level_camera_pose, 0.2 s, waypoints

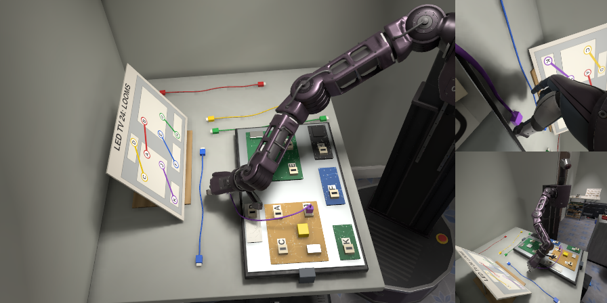R -80 1012 667, -6 86 50, -99 0 -12, 48, tips 12 -2 105, 13 80 105, 5 36 62, -8 34 55, -18 33 50. Base. Camera 1040, -5 78 63, 100 6 0
R480753417494586550401500488048t500500500i500500500m500500500r500500500l500500500 B500500500

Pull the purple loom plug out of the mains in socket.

R480754417r500500499l500500499
